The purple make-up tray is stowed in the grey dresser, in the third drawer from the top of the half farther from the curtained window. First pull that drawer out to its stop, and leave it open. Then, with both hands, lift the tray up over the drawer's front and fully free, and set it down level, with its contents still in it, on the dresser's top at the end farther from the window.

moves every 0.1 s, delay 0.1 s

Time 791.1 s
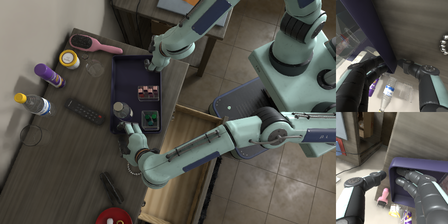C579 R481742355464590522493521403033t500470676i515526678m485526678e569624374 L455743276449572547477541412033t500530676i515474678m485474678e573684276

R507467495t500498500 L511468491t500498500i500499500
R510461494t500501500 L514463489
R515459493 L519461487t500499500
R519461492 L523463486
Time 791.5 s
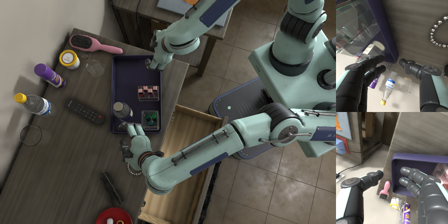C579 R485727353463590522493521402042t500466677i515531678m485531678e577620380 L460730272448572547477541412034t500529676i515472678m485472678e577673277

R520467491 L524468486
R520472491 L524473488
R519477493 L522479489500501500500
R517481494 L518482491e509484503
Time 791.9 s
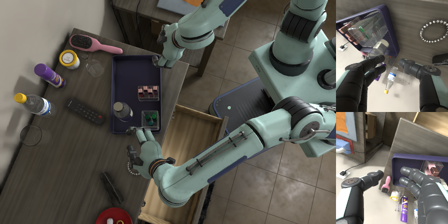C579 R493714349463590522493521402042t500467677i515532678m485532678e585617385 L470717266448572547477541412034t500529676i515472678m485472678e583660278

R513485495 L514486493
R509489496 L510490496
L505495498
R502498499
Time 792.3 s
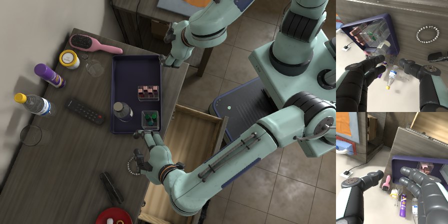C579 R498708348463590522493521402042t500467677i515532678m485532678e587616387 L475711264448571547476541412034t500529676i515472678m485472678e586656279

R500500499 L500500499
hold
R500500500
hold
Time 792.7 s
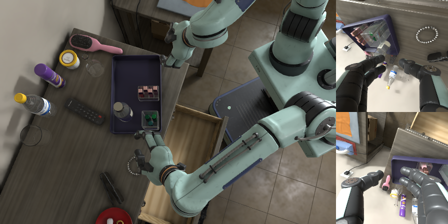C579 R498708347464590522493521403042t500467677i515532678m485532678e587616387 L476711263449572547476541412034t500529676i515472678m485472678e586656279

hold
hold
hold
hold
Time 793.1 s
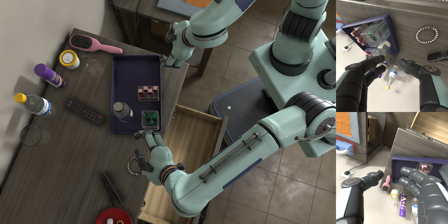C579 R498708347464590522493521403042t500467677i515532678m485532678e587616387 L476711263449572547476541412034t500529676i515472678m485472678e586656279

hold
hold
hold
hold
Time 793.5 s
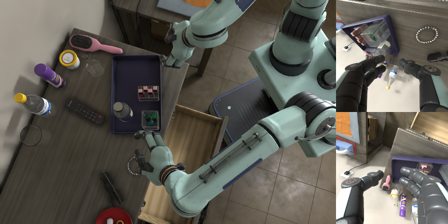C579 R498708347464590522493521403042t500467677i515532678m485532678e587616387 L476711263449572547476541412034t500529676i515472678m485472678e586656279

done
